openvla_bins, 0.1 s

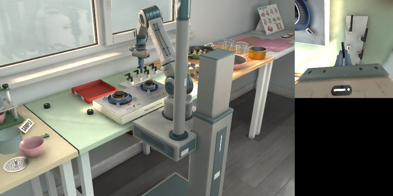R -41 -205 1938, 2 90 44, -83 -23 51, 5. Base. Camera 795, -1 -90 -44

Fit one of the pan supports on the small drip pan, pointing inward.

133 130 116 127 116 123 0 128 128 128
